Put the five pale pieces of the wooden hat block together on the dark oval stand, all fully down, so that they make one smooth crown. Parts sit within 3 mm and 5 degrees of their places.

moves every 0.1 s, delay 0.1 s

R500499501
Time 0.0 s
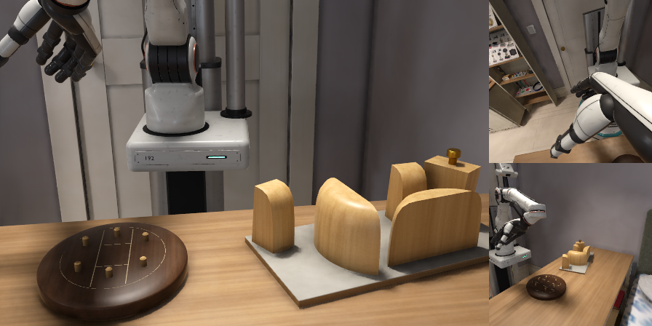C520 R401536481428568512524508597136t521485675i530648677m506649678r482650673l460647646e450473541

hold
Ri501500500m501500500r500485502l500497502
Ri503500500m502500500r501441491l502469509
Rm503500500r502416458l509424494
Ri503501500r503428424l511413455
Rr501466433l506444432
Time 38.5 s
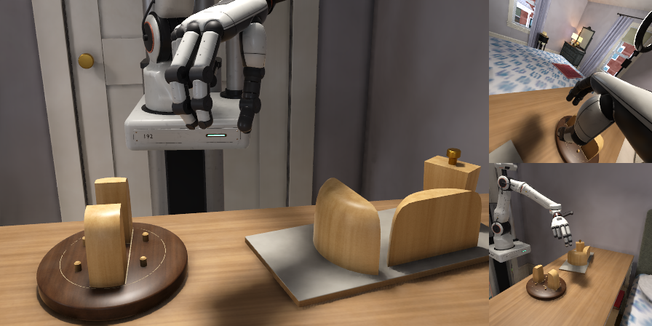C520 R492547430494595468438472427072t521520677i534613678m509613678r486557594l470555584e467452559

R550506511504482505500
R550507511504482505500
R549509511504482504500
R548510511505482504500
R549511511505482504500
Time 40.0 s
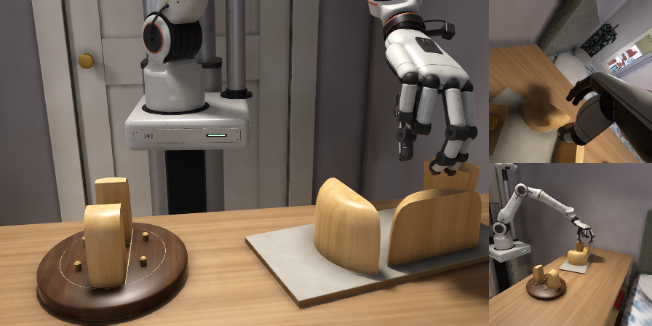C520 R569568446487598484532489406072t521520677i534613678m509613678r486557594l470555584e491464550

R505506501501497499500
hold
hold
R499499501
hold
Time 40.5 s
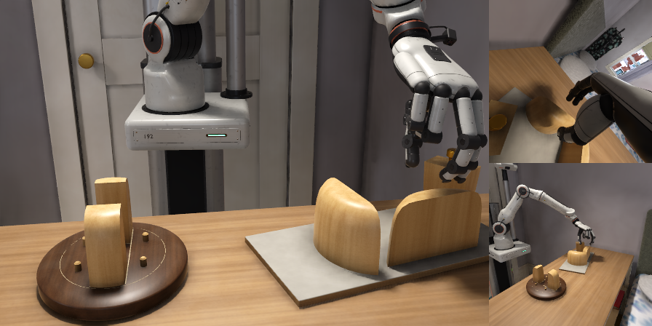C520 R571570446488598485536490407072t521520677i534613678m509613678r486557594l470555584e493465548

R499502501
R499507500
R499515500
R499525500
R499531501499500500500
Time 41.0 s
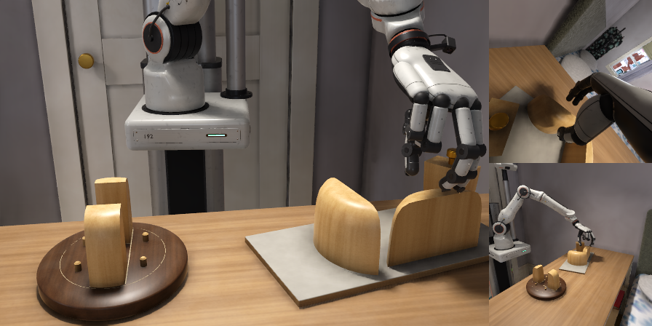C520 R571575446488598485536490407072t521520677i534613678m509613678r486557594l470555584e494467547

R499530501
R499523501t500505500i500495500m500495500
R499516501t500511500i500489500m500489500
R499509501t500512500i500488500m500488500
Rt500511500i500488500m500488500
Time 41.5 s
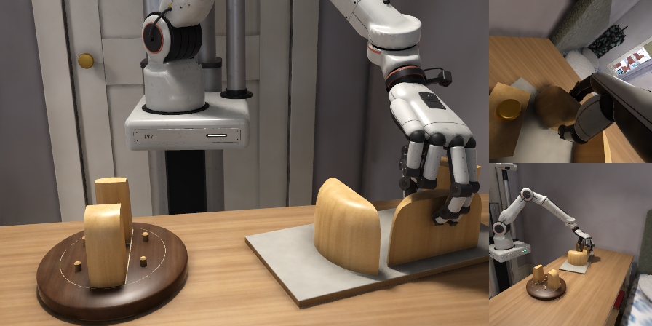C520 R571589446488598484536489407057t521527677i534605678m509605678r486557594l470555584e498471543

Rt500509500i500495500m500495500
Rt500499500i500499500m500499500
Rt501508498i499495499m500495498r500500498l501500499
Rt502519495i499490497m500489496r500500496l501501496
Rt503528492i498485496m500485494r500500496
Rm500486495r500500496l501501496
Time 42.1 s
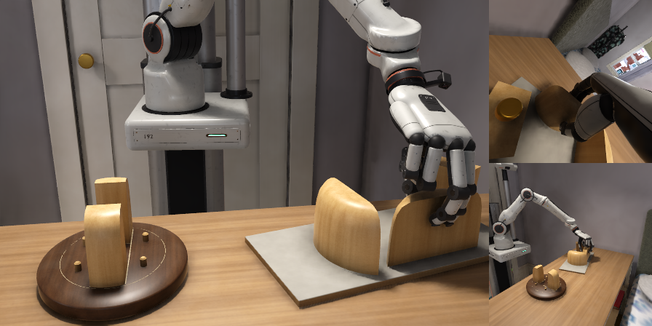C520 R571589446488598484536489407046t521533676i534600678m509600678r486557591l470556582e499472543

Rt503528493i498485497m499484496r500500496l501501496
R499498501m499485496r500500496
Rr500501496l500501497
Rt502528493m500485495r500501496l500501497
R499498502
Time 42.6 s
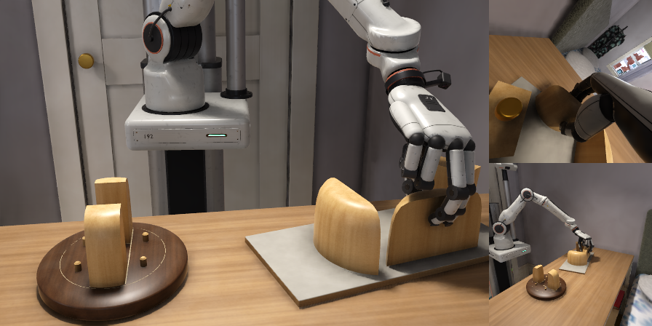C520 R571589446488598484536489407045t521533676i533599678m508599678r486558585l470557577e498472543

Rr499501496l500501497
hold
hold
R499492501r500502498l500501499
R499486501
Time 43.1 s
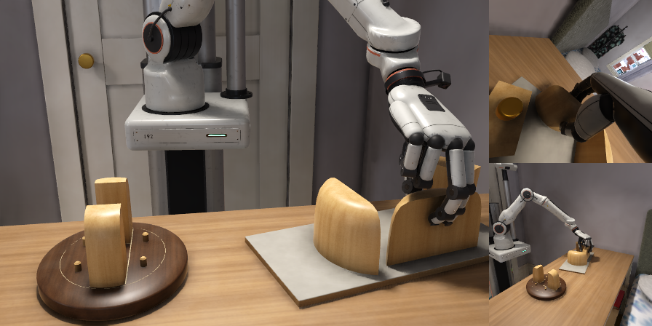C520 R571589446488598484536489407045t521533676i533599678m509599678r486559581l469559573e498472543

R500479500
R500477501
R499484501
R499493501
hold
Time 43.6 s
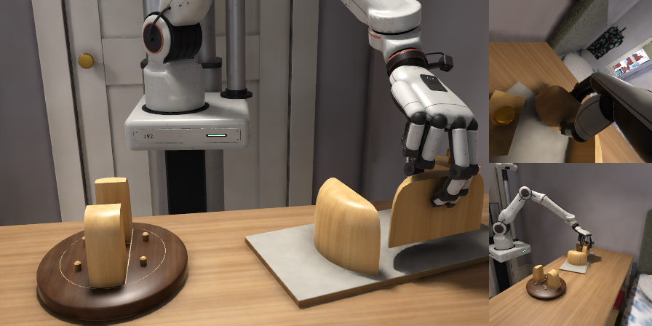C520 R571582446488598484536489407045t521533676i533599678m509599678r486560580l469560572e496469546

hold
R499486501t502527493i499486497m499486495r499501499
R499473501
R499458501500500500500
R498452501500501500500
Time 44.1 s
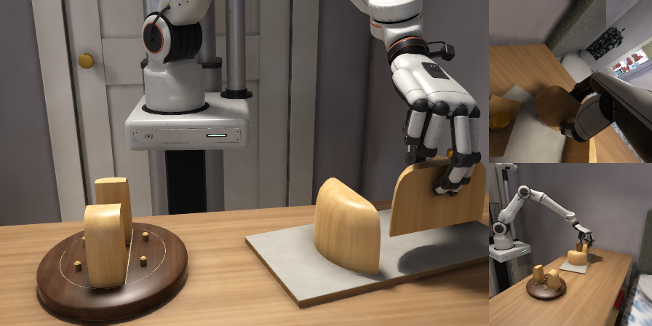C520 R571575446488598484535489407045t521533676i534599678m509599678r485561579l469560572e495467547

R496450500500507500500
R492452500501514500500
R483458500501517500500
R472464499500518501500
R463473497500518501500
